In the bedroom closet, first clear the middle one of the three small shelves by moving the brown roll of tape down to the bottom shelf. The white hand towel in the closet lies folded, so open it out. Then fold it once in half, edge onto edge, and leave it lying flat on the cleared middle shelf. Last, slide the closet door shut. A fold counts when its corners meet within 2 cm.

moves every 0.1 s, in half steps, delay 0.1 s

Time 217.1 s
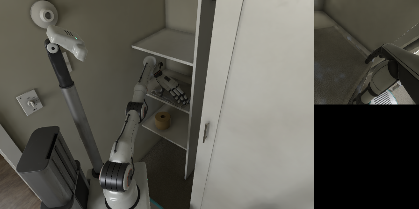C540 R519725543505600497587494450136t519480673i530622678m506698662r478686657l453661636e466681456

R500516494e500486500
R498510496t499501500e496484500
R498508494e498486500
Re500492500
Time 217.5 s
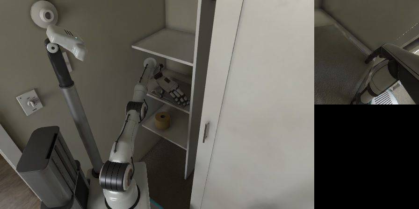C540 R519728543506600497586493450136t520479673i530622678m506698662r478686657l453661636e466680456

Rt501500500
Rt501500500
hold
R498506496
R498508496e498494502
R498508494
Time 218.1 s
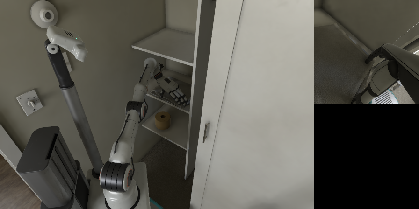C540 R519728543506600497586494450136t520479672i530622678m506698662r478686657l453661636e466679456

hold
hold
Ri500505500
Ri500507500
hold
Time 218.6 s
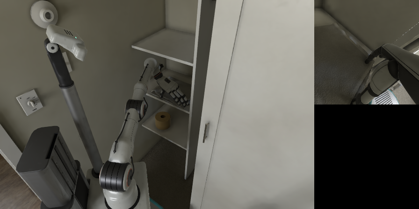C540 R519728543505600497586494450136t520479672i530623678m506698662r478686657l453661636e466676456

Ri500505500
Ri500505500
hold
Ri500505500
hold
Ri500504500
Ri500504499
Ri500504499
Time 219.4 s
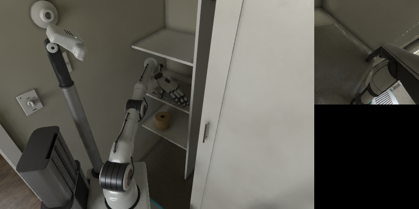C540 R519728543505600497586494450136t520479672i530633679m506698662r478686657l453661636e466676456

Ri500504500
Ri500502500
R498508494500502500500i500502500
R498510494500502502500i500502500
R498510494
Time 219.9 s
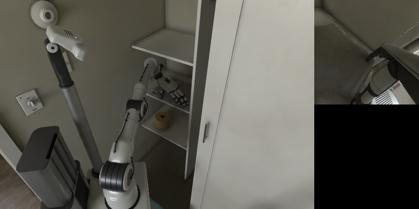C540 R519728543505600498586495449136t520479672i530636678m506698662r478686657l453661636e466677456

hold
hold
Ri499496501
Ri500501500
hold
R498510494
Ri500502500
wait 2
Ri500503499
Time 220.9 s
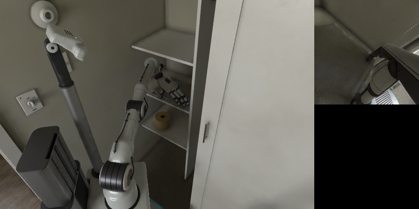C540 R519729543504600498586495449136t520479672i530637679m506698662r478686657l453661636e466678456

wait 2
Ri500501500
R498508494
hold
R498508494498500498500
Ri500502500
Rt501500500
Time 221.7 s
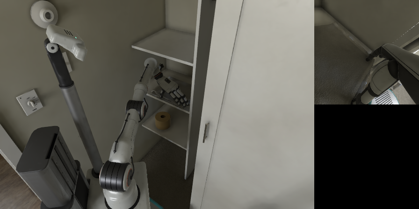C540 R519728543505600497586495449136t520479672i530637679m506698662r478686657l453661636e466678456

R498508494
Ri500503499
Ri500504499
hold
Ri500501500
Rt499505502i500503500l500502499
hold
Ri500505499
R500510494500500500500t500505501i500507498
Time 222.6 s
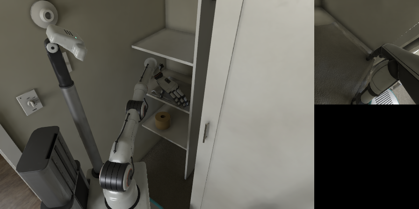C540 R519728543504600497586495449136t520480673i530641679m506698662r478686657l453663635e466678456

hold
Rt500504501
Rt500502501
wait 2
Rt500503501
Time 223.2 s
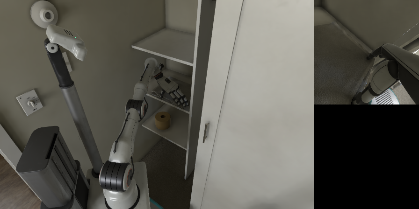C540 R519729543503600498586496449136t520482673i530646677m506698662r478686657l453663635e466676456

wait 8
R500492494
R500476492498498496500e498512506
R496472494498494496500i500502500e492470494
R490480495500488498500t500501501
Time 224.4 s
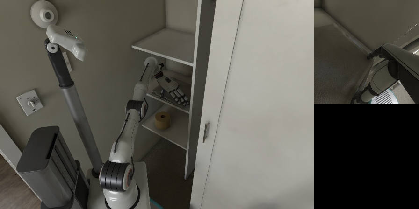C540 R519726543504600498586495450136t520484674i530647677m506698662r478686657l453663635e466678456

R488484495500484500500t500501500i500503499
R482488497500480498500t500502500i500504498
R476488501500472498500t500502500
R470488500500464498500t500501500i500502499
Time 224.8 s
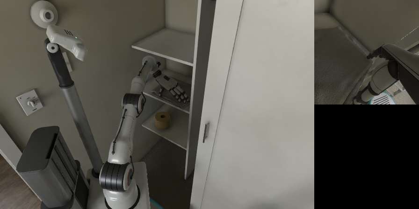C540 R517723543506600497591494460136t520485674i530651676m506698662r478686657l453663635e464661451

R468490500502462498500t500499500i500497501
R468492500502464498500i500496502
R470492502502464498500
R468492504500464498500i500501500
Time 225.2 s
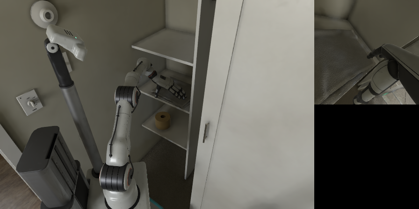C540 R510720544507600499599493487136t520485674i530651676m506698662r478686657l453663635e459644442

R466492502500464498500i500503499
R466494502502464498500t500501500
R466496502502464500500
R466498504502464500500
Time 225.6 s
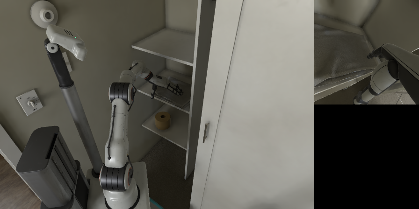C540 R503719545509600501598491515136t520485674i530652676m506698662r478686657l453663635e456634434

R464498504502464500500t500499500
R462498504502464500500
R462498504502464500500
R462500504500464500500t500501500
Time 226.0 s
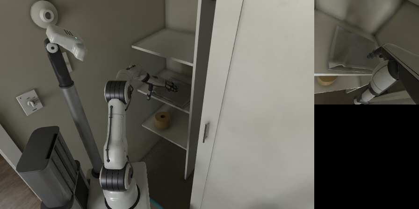C540 R495718547509600504590490542136t520485674i530653675m506698662r478686657l453663635e455627427

R462502506502464500500t500501500
R464502506502464500500
R466500504502466500500
R474498503502476500500
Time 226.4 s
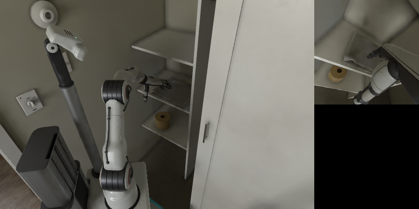C540 R487719548508599506577490563136t520486674i530653675m506698662r478686657l453663635e454623422

R488500499502490502500t501500500
R498502498500498502500
hold
hold
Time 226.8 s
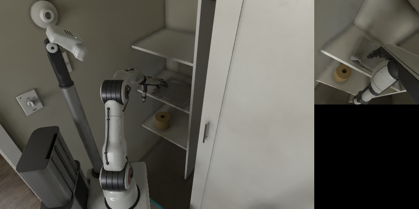C540 R483719549507599508567489574136t520486674i530653675m506698662r478686657l453663635e454622420

R492514506502498500500
R483526513502496498500
R479532513502496498500
R481526509502496498500
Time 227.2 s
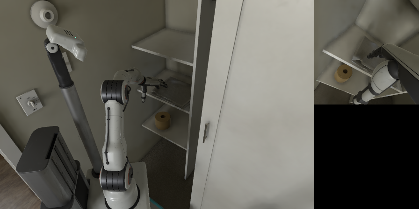C540 R481721551508599508566489575136t520486674i530653675m506698662r478686657l453663635e453623422

R488522503
R490518501
R492514500
R492514498
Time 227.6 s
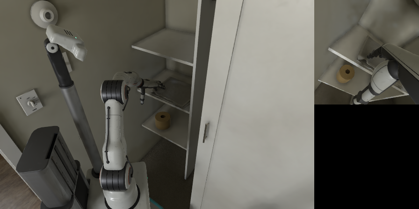C540 R478726553508599509564488576136t520486674i530653675m506698662r478686657l453663635e452625424

R492512498
R492512498
hold
hold
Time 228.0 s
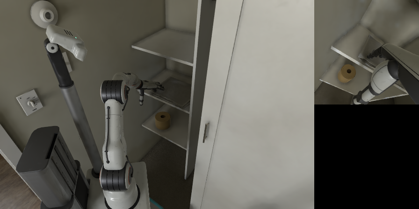C540 R476729553508599509564488576136t520486674i530653675m506698662r478686657l453663635e452625425

hold
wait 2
R502502500
hold
R500502500
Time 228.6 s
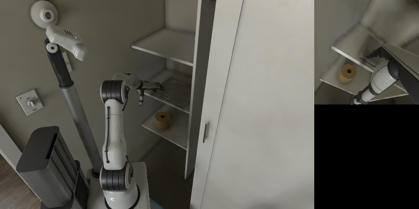C540 R476729553508599509564488576136t520486674i530653675m506698662r478686657l453663635e452626425

hold
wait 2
R500486498
R500472496
R502466492
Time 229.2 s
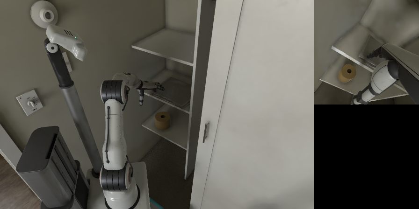C540 R476728553508599509564488576136t520486674i530653675m506698662r478686657l453663635e452626425

R507470482502500500500
R514466459504500498500
R519460439506500496500
R522456429506500494500t500499500
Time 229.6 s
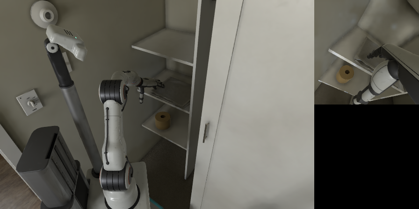C540 R478721549509599511564486575136t521486674i530653675m506698662r478686657l453663635e452621418

R522458425504500494500
R524458423504500494500
R524460427504500494500t499501500
R519466437504500496500t499501500
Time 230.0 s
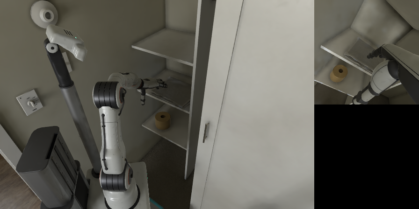C540 R482711533513598516563479575136t520485674i530653675m506698662r478686657l453663635e452612401

R515476453502500496500
R509488474
Rt501500500
hold
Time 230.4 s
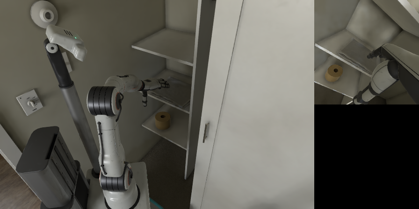C540 R486704523516597520562475574136t519486674i530653675m506698662r478686657l453663635e452609389

R500502498
Rt502488497i500497501m500489506r501491505l502495504
Rt504502502i501495502m499485509r503486509l504493506
Rt498504501i502484505m499485509r502486508l501489508
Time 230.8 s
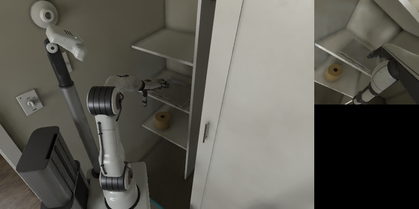C540 R486704523516597519562475574136t521484674i530652676m506695663r478684658l454662636e452609389

Rt495523505i504484505m498485508r499485508l495487509
Rt494536506i503484504m498484507r494484507l495487508
Ri501484503m497484506r493484506l496486507
Ri499484502m498484505r496484505l497486506
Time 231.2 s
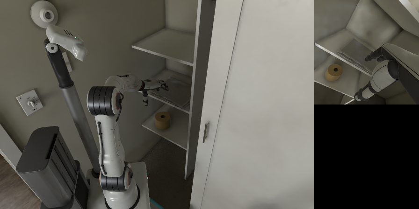C540 R486705523516597519562476574131t517502679i534633681m504674675r478663669l452645647e452609389

Rt500509501i499484502m499484505r499484504l497486506
Rt501508500i499484501m500484504r501484504l498485505
Rt502511499i499484500m500483503r502484503l498485504
Rt502510499i498484499m501483502r502484502l500485503
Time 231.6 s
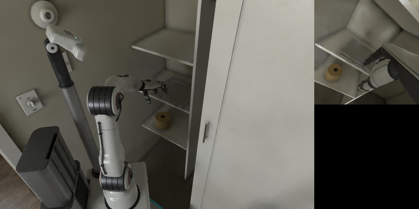C540 R486705523516597519562476574087t517523681i533611684m502653681r474642675l448627655e452609389

Rt502510499i499486499m501483502r502484501l502486502
Rt502510498i499492499m501484501r502484501l505487502
R504502494500502500500t501509498i500495499m501484500r502484500l505487501
R521506477500508502500t501508498i500502500m501484499r502484499l506487500
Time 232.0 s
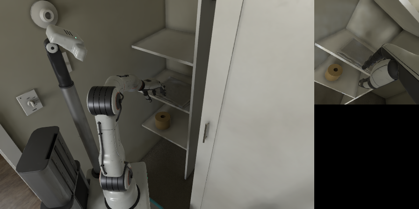C540 R486705523516597519562476574054t519537680i531593683m503631684r477622677l450608659e452609389

R538508458498514504500t501508498m501485499r502484498l505489500
R549510445498516506500i500507501m500486499r502486498l504491499
R551512441498518506500i501507501m500488499r502488499l503494499
R551512439498520506500i501507501m500488499r502489499
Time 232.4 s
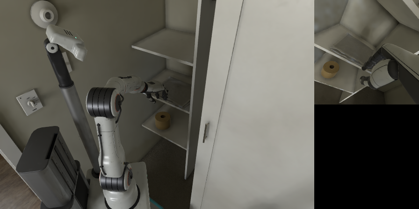C540 R493706515514598516569478569032t521547677i531590683m504611683r479601676l457593659e453608385

R550512437496520506500i501505501m501488499r501489499l502496499
R548512432496520506500i500501500m501489499r501489498l501496499
R546512434496522508500i500498500m501489499r501489498l501497499
R542510432496522508500i499496499m501489498l501497499
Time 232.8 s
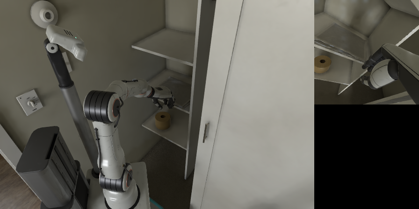C540 R504709501511599513580483558026t521548677i531596683m505596682r481587674l459587657e453607379

R540512430496522508500i499497499m501488497r501496499l501498499
R538512428498524508500i500503500m500490497l501498498
R536514428498524508500i501507501l501498499
R534514426498524508500i501507501
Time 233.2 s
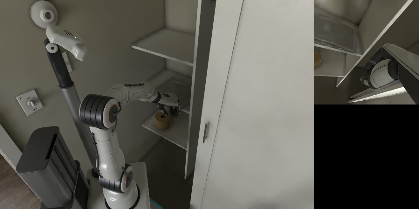C540 R511711488507599510588489546015t521549677i530587682m506583679r482580673l460584656e452607373

R532514426498524508500i501507501
R530514424498526508500
R528514423498526508500
R524514423500526508500i500501500
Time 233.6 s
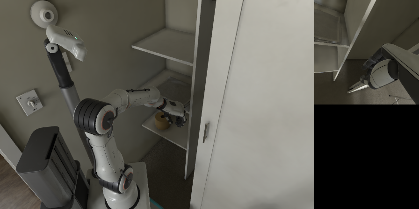C540 R519714470501600508597497526017t521549677i531595683m505579678r482580673l461582655e449607367

R524512421500528508500i500499500
R524512421500528506500i500498500
R524512421500528506500i499497499
R524510421500532506500i500499500
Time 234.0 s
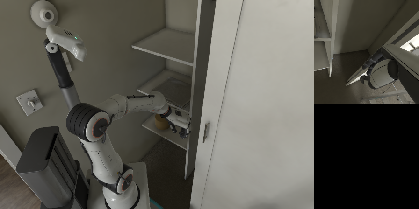C540 R524716453496599510600503506017t521549677i531595683m505579678r482580673l461582655e445607361

R524506421502532504500i500498499
R528500421504534502500i500495499
R532496422508536500500i500497499
R538486430512538499500i499494498
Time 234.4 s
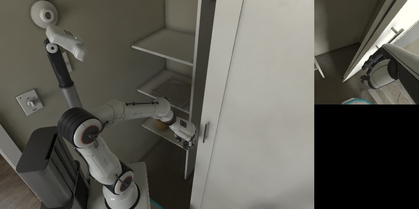C540 R530717436495599514598508482015t521549677i531591682m505579678r482580673l461582655e440608357

R544478436514538495500
R549468445515534489500i499494498
R553460455517532487500i500494498
R552454463519530485500
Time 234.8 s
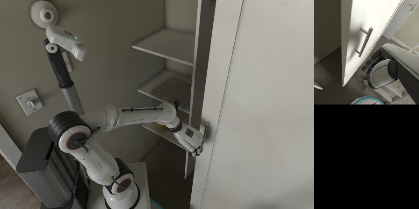C540 R539712423503596526590509457012t521549677i530584680m505579678r482580673l461582655e432610355

R552452467519526483500
R550448471519522481500
R548446473519522481500
R541450476517520483500
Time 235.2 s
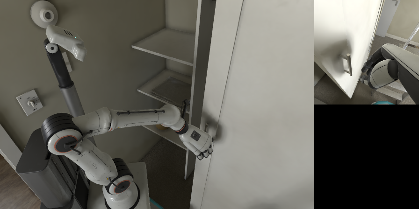C540 R551701416520590539581508441010t521549677i530580679m505579678r482580673l461582655e426612355

R535458482513514487500
R519478489506508492500
R506494496502504496500
hold
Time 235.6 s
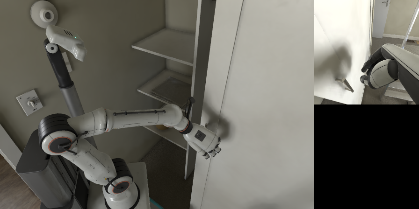C540 R559692412532583545575507434010t521549677i530580679m505579678r482580673l461582655e423612355

hold
R500502500
hold
R500502500
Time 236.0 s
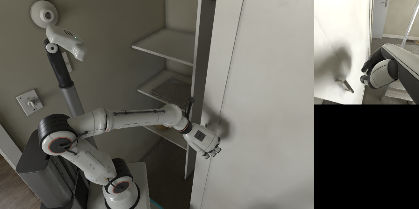C540 R559692412533583545574507433010t521549677i530580679m505579678r482580673l461582655e423612355

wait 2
R511508523t500507499i500494499m500495500r500495500l500494500
R520514545
R519516553t500506500m500495500r500495500
R507512548t500504500
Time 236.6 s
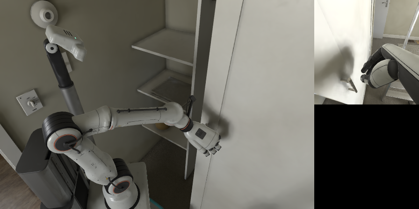C540 R561693417533583545574506433001t521554676i530575678m505576678r482576673l461578656e428611356

R492506538t500504500
R476504529t500501500
R469502526t501500500i499497500m500499500
R464502532t502497501i499494499
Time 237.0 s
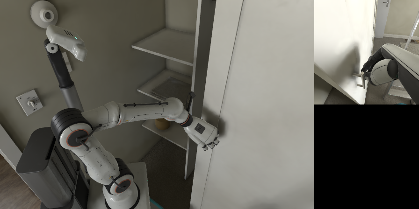C540 R560695425533583544574507433000t520564675i531577679m505575678r482574673l461576655e434609357

R464502538
R462504542t504502499i499487495m501492496
R451512549500494504500t505508496i498482493m501490495
R443520557502492508500t506516491i498478491m501488494
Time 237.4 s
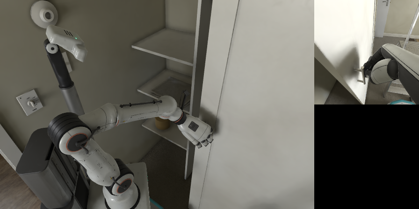C540 R553695429533583545574507433000t518571672i531579680m505578680r482574673l461576655e433610354

R435526563501490510500t506518489i498475490m501486493
R432528564501488512500i498476490
R430522566501488512500t504513491i496479491
R428514566503488512500t504505497i494483493m503486495r500496500l500496500
